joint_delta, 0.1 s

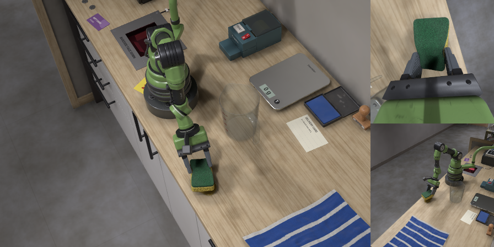R joints 59 52 131 161 40 -1, 183 -271 63, 35 -40 -85, -84 -53 -9, 50. Camera 606 -1211 1542, -27 57 -78, 95 31 -10

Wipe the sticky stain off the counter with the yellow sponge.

R522551495490548481499
